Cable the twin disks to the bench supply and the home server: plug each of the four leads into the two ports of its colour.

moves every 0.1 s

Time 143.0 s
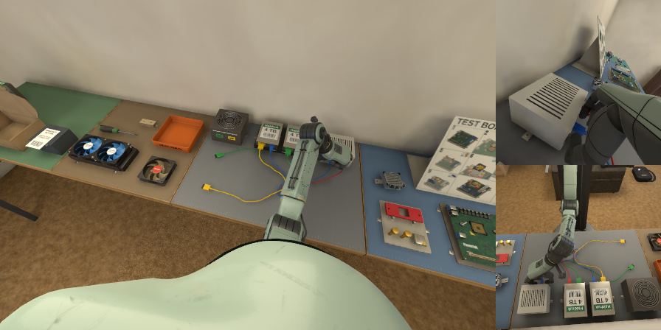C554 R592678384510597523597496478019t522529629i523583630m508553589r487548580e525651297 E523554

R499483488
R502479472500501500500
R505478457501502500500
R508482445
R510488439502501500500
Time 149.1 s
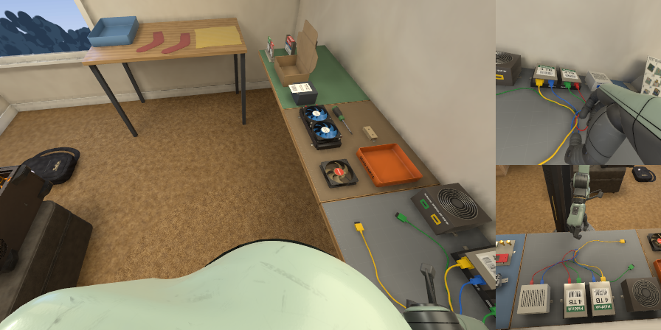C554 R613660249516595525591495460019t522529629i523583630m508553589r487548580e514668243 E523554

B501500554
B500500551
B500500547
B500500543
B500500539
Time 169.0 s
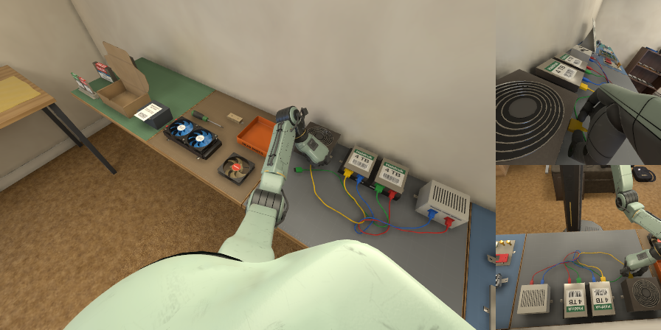C554 R573678385516597517576499435008t521536629i524573632m508554576r487552567e513638311 E458554

hold
R503500505501503500500
R502500505502505500500
R503500505501504500500
hold
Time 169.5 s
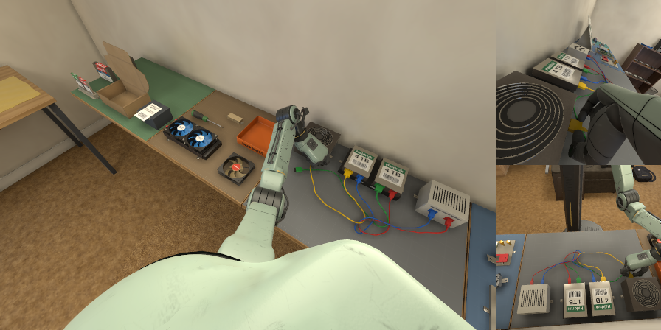C554 R573678385518597517572499431008t520536629i524574632m508554576r487552567e513636313 E458554

R503500504
hold
R503501504500499500500
R504501504499495499500
R505500504498491497500t508526485i506473482
R504500504499492498500
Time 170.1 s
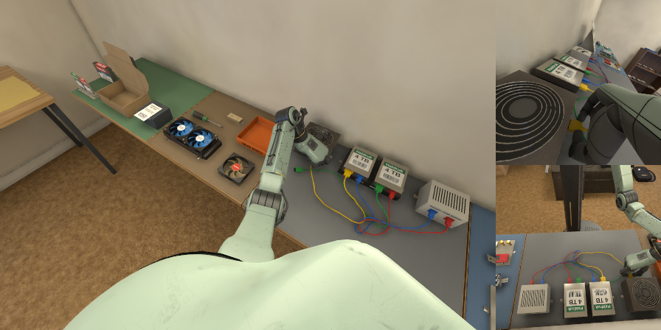C554 R574678385518597517577497436008t520537629i524574632m508554576r487552567e512638311 E458554

hold
hold
hold
hold
hold
R502501506503506500500
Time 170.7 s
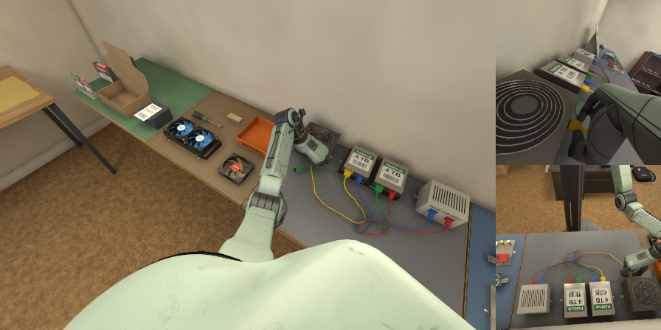C554 R574678385518597517579496438008t521536629i524574632m508554576r487552567e512639310 E458554

R502502506505510501500
R502501506504507501500
R503500505t505526485
hold
hold
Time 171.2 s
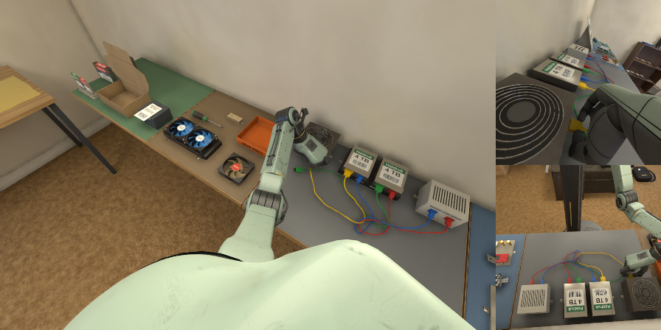C554 R573679386519596520572500431008t520537629i524574632m508554576r487552567e512638311 E458554

hold
R504499505496496500500
R504498505493492501500
R504499505495494501500
hold
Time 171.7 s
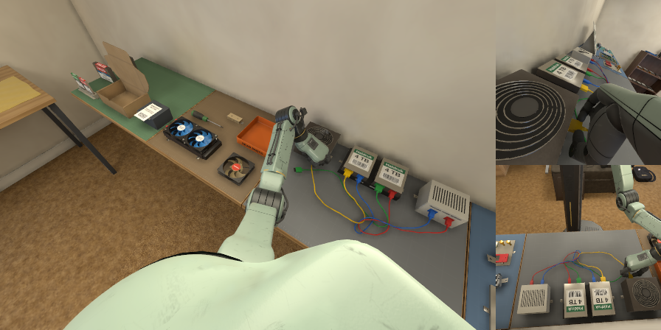C554 R574678385517597515577496436008t519537629i524574632m508554576r487552567e513637312 E458554

R502500505500499500500
hold
hold
R502501505503505501500
R501501506505509501500
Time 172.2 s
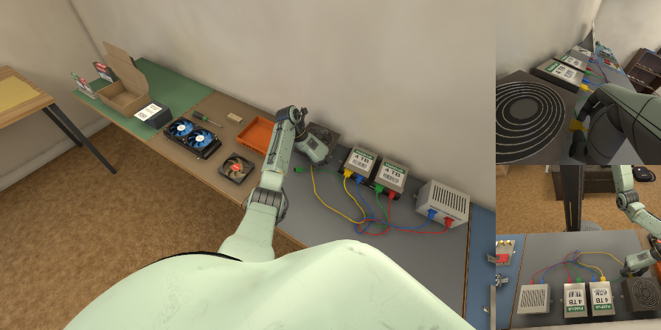C554 R574678386517597517574498433008t519537629i524574632m508554576r487552567e513637313 E458554

R502501506504506500500
R502501506502502500500
R502501504
hold
R502501504500499500500
R503501504499496499500
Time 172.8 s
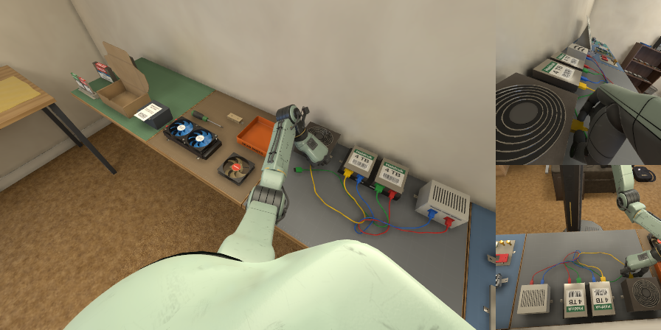C554 R574678386519597518572499430008t518537628i524574632m508554576r487552567e513636313 E458554

R504501504498492497500
R503501504498494498500
hold
hold
R502502505503504500500
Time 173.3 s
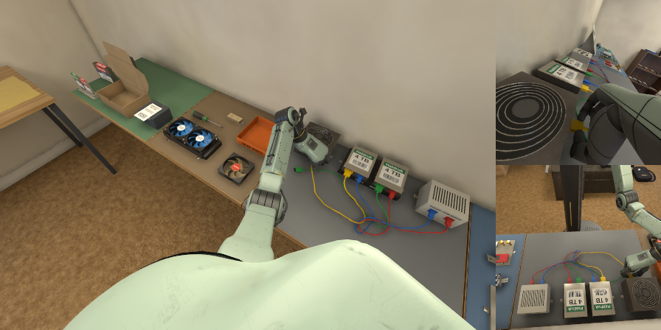C554 R574678386520597517576496435007t518537628i524574632m508554576r487552567e512638312 E458554

R502502506506509500500t509525486
R502502506504507501500
Rt507525486i506472481
hold
hold
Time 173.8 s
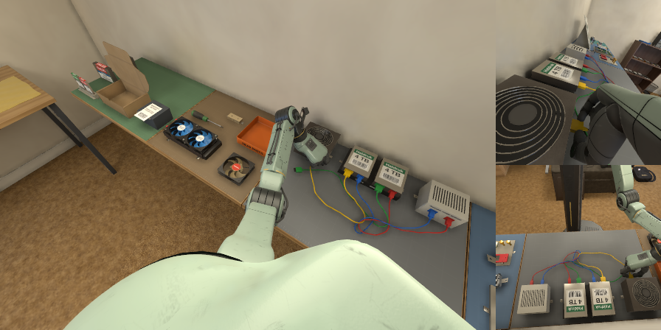C554 R574679387521596520570500429007t518537628i524574632m508554576r487552567e512637313 E458554

R504500505496495500500
R505499506493491501500
R505499506495494501500
hold
R503501506
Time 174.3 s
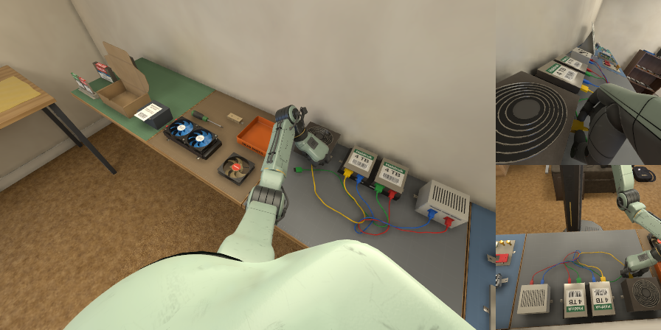C554 R574678386519597515576496435007t517537628i523574632m508554576r487552567e513636313 E458554

hold
hold
R502502506503505501500
R502502507505509501500
R502502507504506500500
R503501507502502500500
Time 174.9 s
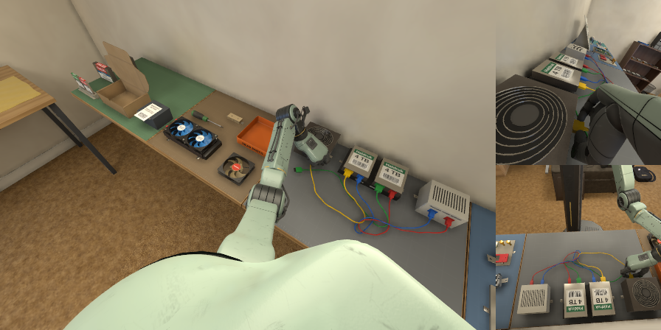C554 R574678387520596519570499428007t517538628i524574632m508554576r487552567e513635314 E458554

hold
R502500504
hold
hold
R503500504499495498500
R504500504497492497500
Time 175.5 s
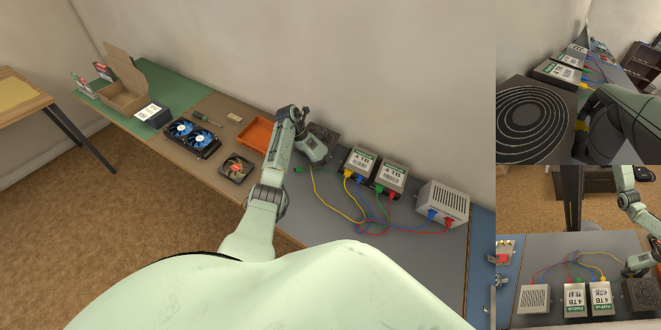C554 R574679387520596519571499430007t517538627i524574632m508554576r487552567e513635313 E458554

R504500504498494498500
hold
R503499504500499499500
hold
R503500504500500500500
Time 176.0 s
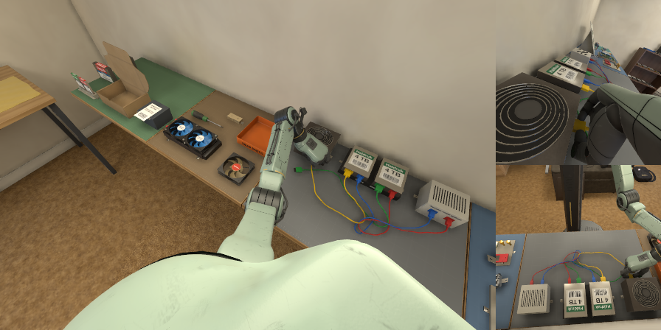C554 R574679387521596518575496434007t517538627i523574632m508554576r487552567e512637312 E458554

R503500505503504500500
R502501506505508500500
R502501506504506500500
hold
hold
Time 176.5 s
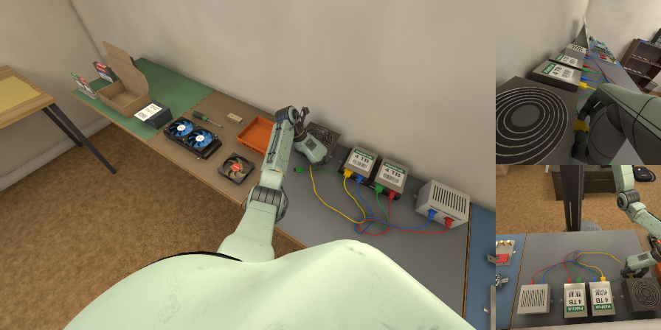C554 R574679388522595521569500428006t516538627i524574632m508554576r487552567e513636313 E458554

R504499505496495500500
R505498505493491501500
R505498505495494501500
hold
hold
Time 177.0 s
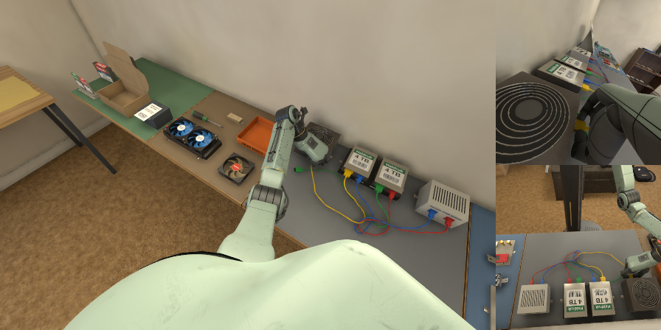C554 R574679387519597516574496433007t517538627i523574632m508554576r487552567e513635314 E458554

R503499506503504500500
R503500507505508500500
hold
R503499506501501500500
hold
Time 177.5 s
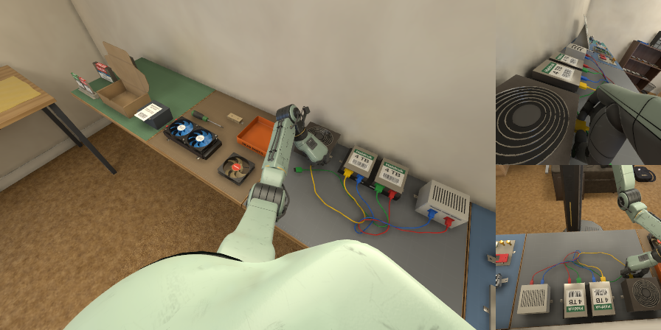C554 R574679388520596519569500428006t516538627i524574632m508554576r487552567e513634315 E458554

hold
R504500506499496498500
R504499506498493497500
R504499506498495497500
hold
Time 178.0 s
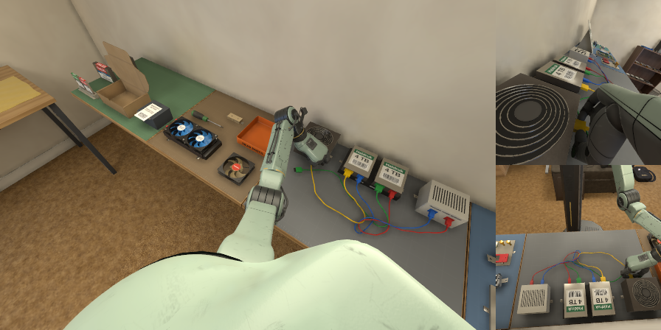C554 R574679388522596518573496432006t516538627i523574632m508554576r487552567e512636313 E458554

hold
R504500507503504500500
R503500507505507501500
R503500507504505500500
hold
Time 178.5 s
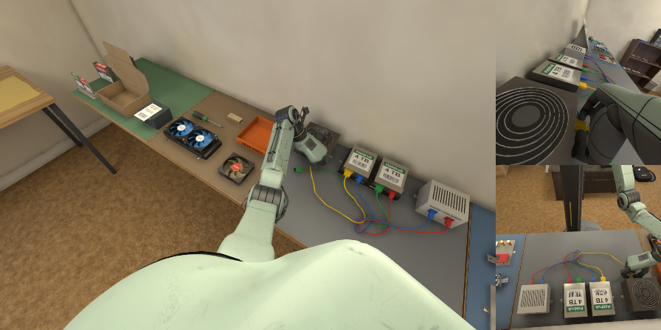C554 R574679388523595521568500427006t516538627i524574632m508554576r487552567e513635314 E458554

hold
hold
R504499505497494500500
R505498505495488499500
R505498505496491499500
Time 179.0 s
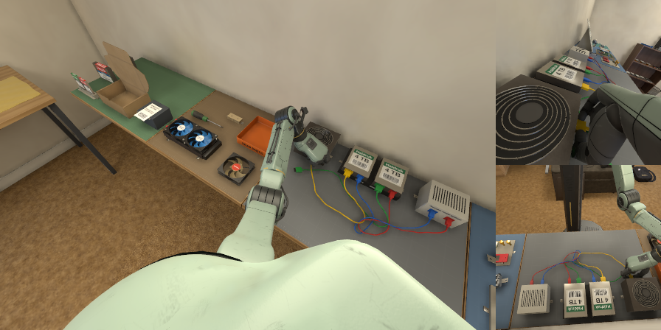C554 R575679388522596519574497433006t517538627i523574632m508554576r487552567e512636313 E458554

hold
hold
R503498506502504501500
R502498507503507502500
R502498507502505502500
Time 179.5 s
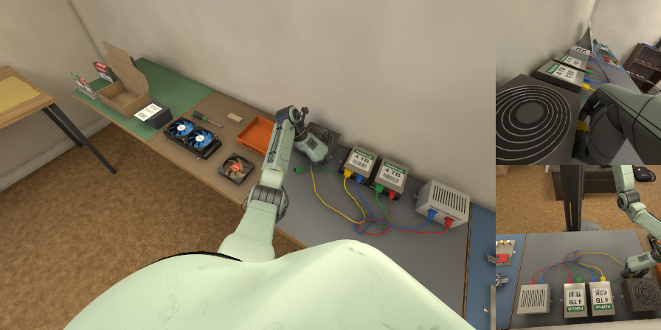C554 R575679388521596520571499430006t516538627i524574632m508554576r487552567e513635314 E458554

hold
hold
R504498506499495498500
R504498505497491497500
R504498506498493497500
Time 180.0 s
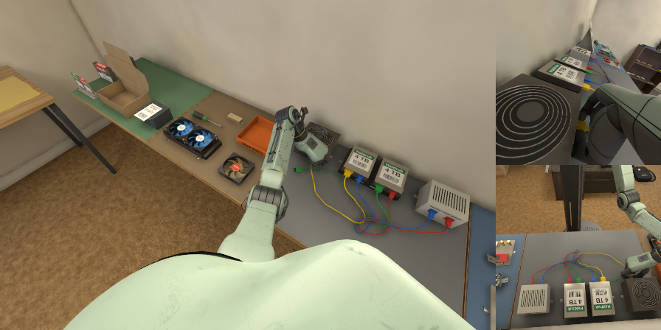C554 R575679388521596519574497433007t517538628i523574632m508554576r487552567e513636313 E458554

R505498506
hold
hold
R503498504501500501500t507521489i505475483
R501498503502501502500t507519490i505477485
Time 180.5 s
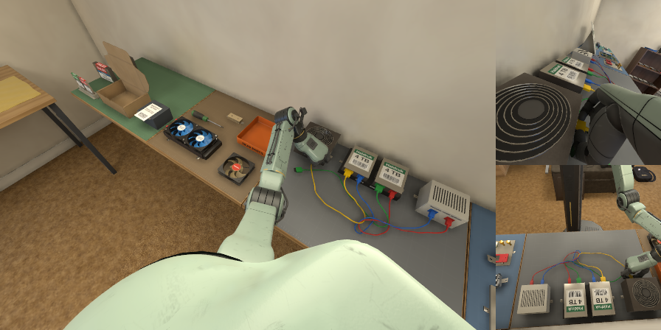C554 R575679388521596519575497434007t518538628i524574632m508554576r487552567e513637312 E458554

R500499501501499501500t506517492i504478487
R499499500500496500500t506516493i504479488
R499499500t505515493i503480489
Ri504481489
R499499500500499500500t504515493i504482489
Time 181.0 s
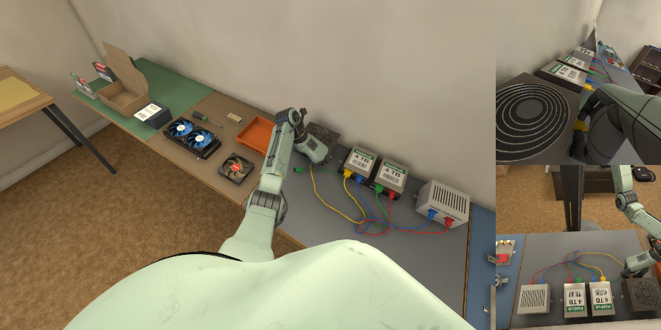C554 R574679387519596521577499436007t519537628i524574632m508554576r487552567e512638310 E458554

Rt504514493
hold
Ri502482490
hold
R499499500
R498499499i500483490
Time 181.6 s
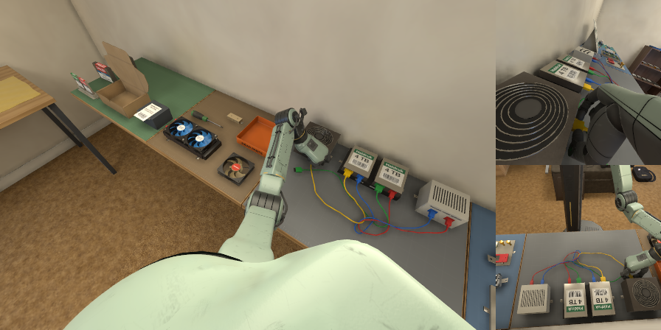C554 R574679387519596521577499436008t521537628i527574632m508554576r487552567e512639310 E458554

R498499499
hold
hold
R499499500500501500500t502517492i504480489
R501499503500502500500t503521489i505476485
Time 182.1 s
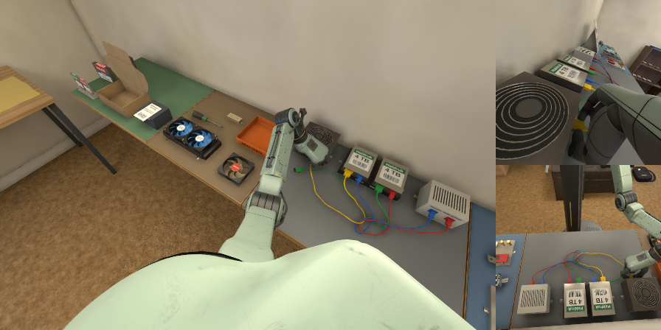C554 R574679387519596521577499436008t521537628i524574632m508554576r487552567e512639310 E458554

R502498504500503500500t503522488
R502498505500503500500
R502498505t505521489
R502498505
R501498503501499499500
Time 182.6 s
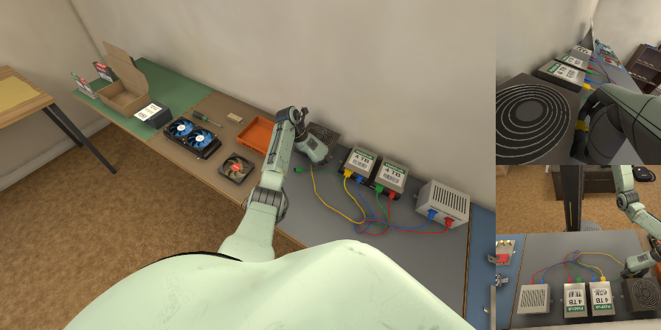C554 R575679388519596520574499433007t518538627i524574632m508554576r487552567e513636313 E458554

R500499502501498499500
R499499501500497500500
R499499501500497500500
R499499501
hold
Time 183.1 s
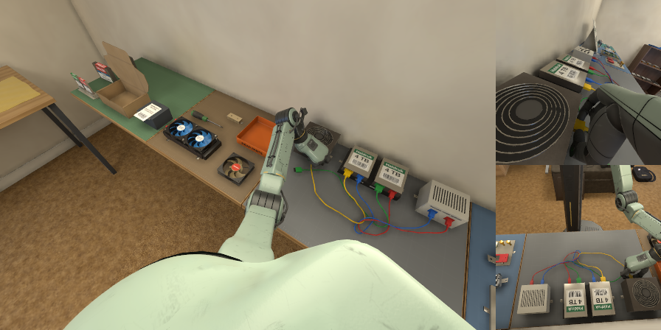C554 R574679387519596521576499435007t519538628i524574632m508554576r487552567e512638310 E458554

hold
Rt502511495i502486493
R499499502t500500501i500499500
Rt500499500i500501500
hold
R500500502t500499499i500500499
R500498501t500498500
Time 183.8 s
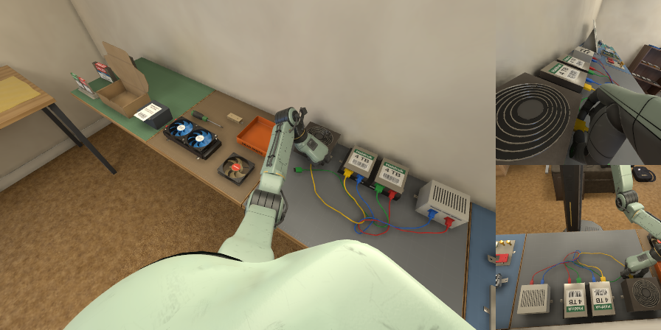C554 R574679388519596521576499435010t519536628i524577632m508554576r487552567e512638311 E458554

R498490497499499500500t501494500i500503499m500500501r500500501
R495483494499496500500t502491502i499509498m500499506r500498505
R490483489498489501500t502490501i498511498m500500507r500499506
R487486485497482502500t501490504i498510499m500500507r500499506
R486488484496477502500t501495502i499505500m500500507r500499506
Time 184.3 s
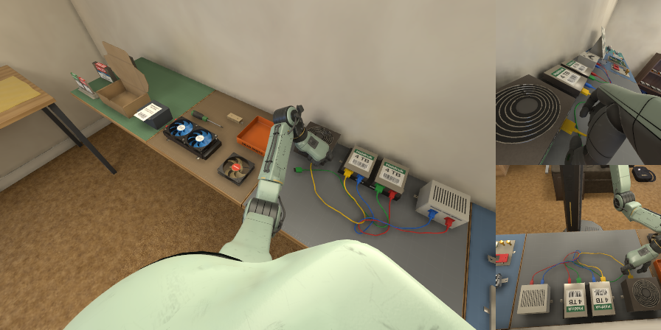C554 R570672384514597522586499449028t520524630i522588630m508553583r487551574e510644305 E458554

R486489485495475501500t501499499m500499506r500498505
R488492488495474501500r500498504
R491494491494475501500r500499502
R493497495492475500500
R495500499492475499500
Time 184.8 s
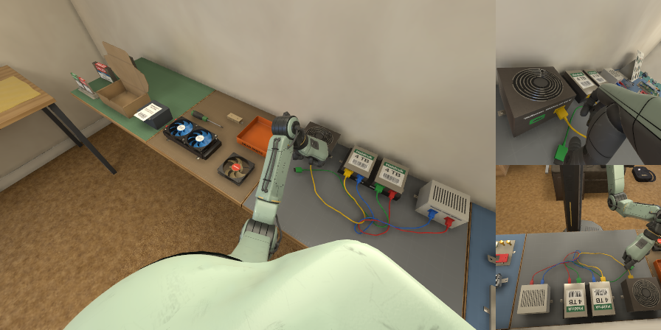C554 R563667378504599515600497495029t522523629i522590630m508552589r487548579e507652294 E458554

R496502500492475499500
R497502501491475498500
R498501501492476497500
R497501501493476496500
R496502501493475495500
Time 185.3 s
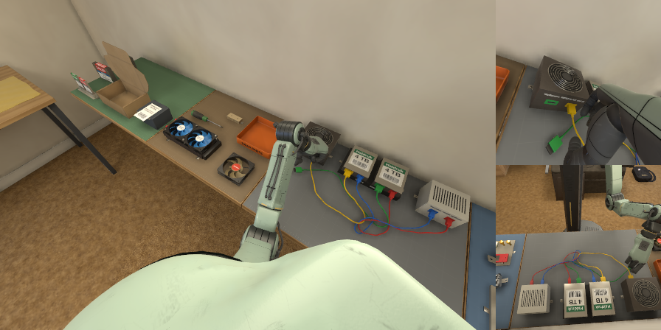C554 R562668377505600500591495542029t521523629i522590630m508552589r487548579e508654290 E458554

R496503501493475495500
R496505500494476495500
R495510499495476494500
R492520497496478494500
R490529495497481495500
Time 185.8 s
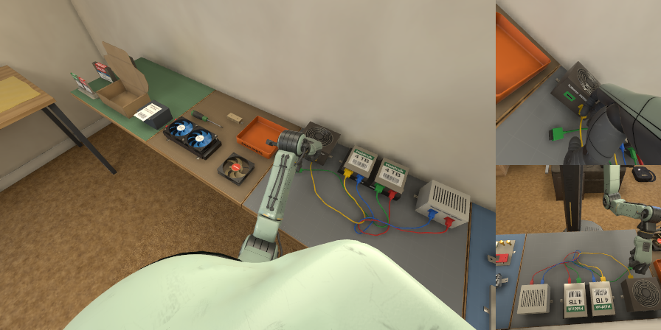C554 R559674377518598494562494578029t521523629i522590630m508552589r487548579e507658283 E458554

R491528494498486496500
R494520495499491498500
R497510498500495499500
R499503500
hold
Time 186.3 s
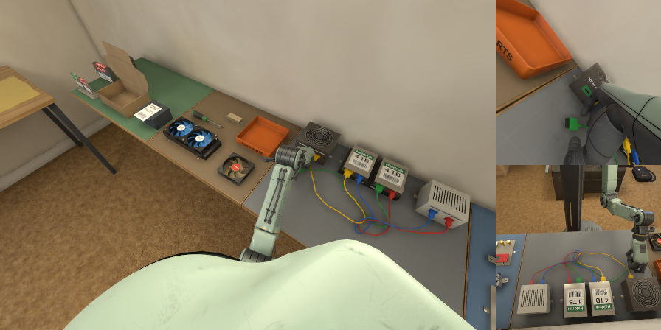C554 R557683375523597495548493587029t521523629i522590630m508552589r487548579e504661276 E458554

hold
R500507502500499501500
R501513504500498501500
R501513502500498500500
R499509498501498501500
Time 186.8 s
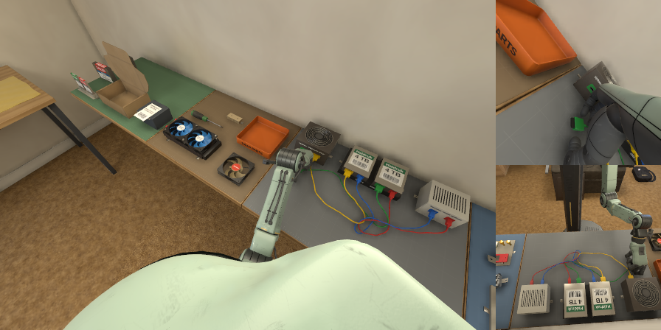C554 R557687376522597495546494589029t521523629i522590630m508552589r487548579e504662275 E458554

R497505495502496503500
R496502493502495505500
R496501492502495505500
R496501491502495505500
R496501492503495506500t501498501
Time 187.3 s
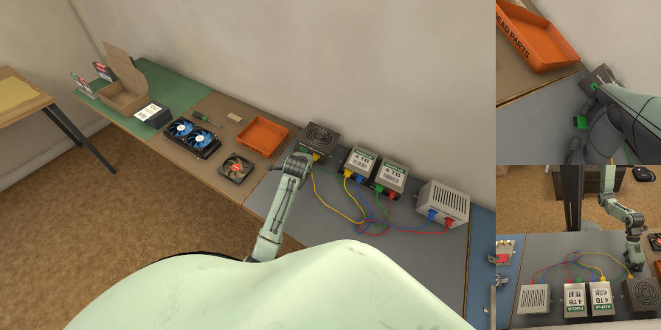C554 R554688373514599501538494592028t521524628i522590630m508552589r487548579e504663270 E458554

R496501492503494507500
R497501493503494508500
R499502495503494509500
R499502495503494510500t500498500
R499502495503493511500
